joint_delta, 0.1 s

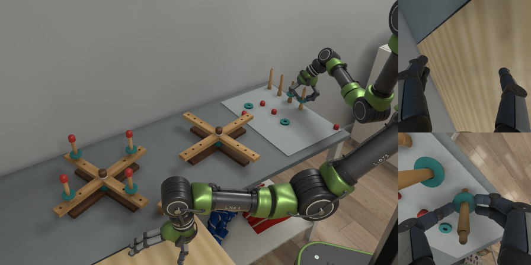R joints 61 3 100 38 -86 114, 351 -560 62, 2 -1 -100, -99 -14 -2, 31, tips 0 -24 129, 12 23 131, -12 25 131. L joints 23 34 68 0 -110 0, 673 471 135, 49 21 -85, -78 -33 -53, 126, tips 0 75 145, 12 -74 147, -12 -74 147. Torso joints 657. Base. Camera 398 1017 1033, 22 -76 -62, -96 -29 1

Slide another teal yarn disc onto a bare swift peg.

R499498492500510493485t500517490i500487494m500486494 B500500500
